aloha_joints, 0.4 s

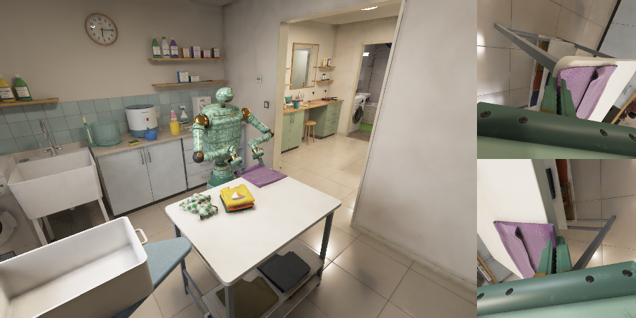R joints 48 30 -84 121 42 -112 31, 423 -89 820, 62 -1 -78, -78 -1 -62, 3. L joints 45 43 -80 127 36 -100 24, 424 151 821, 63 -1 -78, 78 1 63, 3. Torso joints 318. Base. Camera 1679 -1094 1637, -72 56 -40, 62 78 -2
[0.787, 0.751, -1.392, 2.212, 0.636, -1.753, 0.415, 0.03, 0.844, 0.531, -1.461, 2.116, 0.727, -1.953, 0.536, 0.03, 0.318, 0.000, 0.000, 0.000]

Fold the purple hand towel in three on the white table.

[0.773, 0.728, -1.347, 2.292, 0.874, -1.930, 0.470, 0.02, 0.812, 0.555, -1.399, 2.214, 0.942, -2.086, 0.578, 0.00, 0.317, 0.000, 0.000, 0.000]
